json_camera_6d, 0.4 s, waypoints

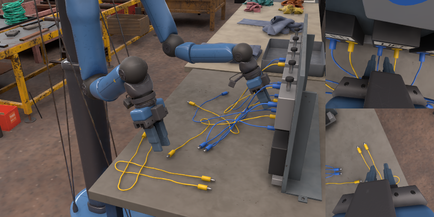R -5 102 941, 33 92 23, -60 39 -70, 24. L 406 -18 1292, 48 85 22, -39 44 -81, 24. Base. Camera 681, -4 -89 -46
{"right": {"position": [-0.005, 0.102, 0.941], "rotation": [0.729, -0.091, -0.679, -0.601, 0.392, -0.697], "gripper": 0.024}, "left": {"position": [0.406, -0.018, 1.292], "rotation": [0.781, -0.305, -0.545, -0.394, 0.436, -0.809], "gripper": 0.024}, "base": [0.000, 0.000, 0.000]}

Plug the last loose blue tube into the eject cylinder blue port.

{"right": {"position": [0.042, 0.099, 1.012], "rotation": [0.404, 0.074, -0.912, -0.891, 0.255, -0.375], "gripper": 0.024}, "left": {"position": [0.352, -0.082, 1.294], "rotation": [0.785, -0.306, -0.539, -0.388, 0.435, -0.813], "gripper": 0.024}, "base": [0.000, 0.000, 0.000]}
